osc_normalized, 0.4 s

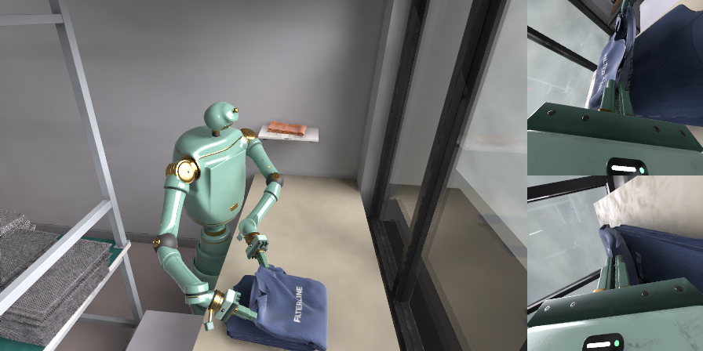R 603 -477 947, 79 42 -44, -41 -17 -89, 4. L 508 -252 945, 79 -54 -29, -45 -20 -87, 4. Base. Camera 1027 -1061 1877, -48 74 -47, 84 55 1

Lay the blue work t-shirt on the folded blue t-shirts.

[-0.090, -0.040, -0.088, 0.000, 0.002, 0.013, 1.00, -0.086, -0.035, -0.088, 0.009, -0.019, -0.013, 0.92, 0.000, 0.000, 0.000]
